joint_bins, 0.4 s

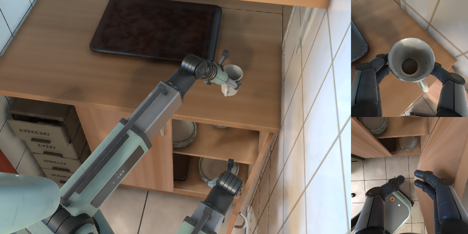R joints -23 88 37 10 -65 66, 541 80 777, 29 29 -91, 70 -71 -1, 19, tips 0 -19 145, 12 18 146, -12 17 146. L joints 15 103 135 8 -59 78, 744 329 970, 70 6 -71, 9 -100 0, 61, tips 0 42 145, 12 -37 146, -12 -35 147. Torso joints 510. Camera 90 -291 1945, 33 49 -81, 82 -57 -1

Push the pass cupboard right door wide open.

142 128 126 126 128 132 40 128 128 128 128 128 128 128 128 128 128 128 128 128 128 128 93 128 128 128 128 128 128 128 128 128 128
